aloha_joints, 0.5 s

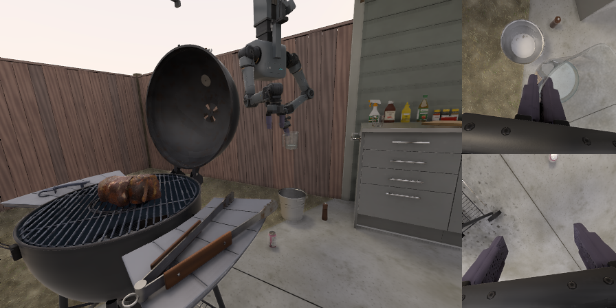R joints 4 1 17 97 0 -101 -17, 436 -366 996, 0 0 -100, 0 100 0, 94. L joints 9 38 -94 108 -18 -86 15, 76 160 868, 10 27 -96, 99 -10 7, 8. Torso joints 661. Base. Camera 1251 -1217 1085, -82 53 -21, 55 83 -6
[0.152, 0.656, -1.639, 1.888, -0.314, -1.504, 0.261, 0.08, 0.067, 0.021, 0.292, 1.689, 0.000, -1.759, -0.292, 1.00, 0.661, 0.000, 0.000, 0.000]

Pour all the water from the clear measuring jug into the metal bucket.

[0.162, 0.658, -1.647, 1.893, -0.312, -1.506, 0.266, 0.00, 0.071, 0.020, 0.291, 1.686, 0.000, -1.758, -0.292, 1.00, 0.662, -0.079, -0.019, 0.069]
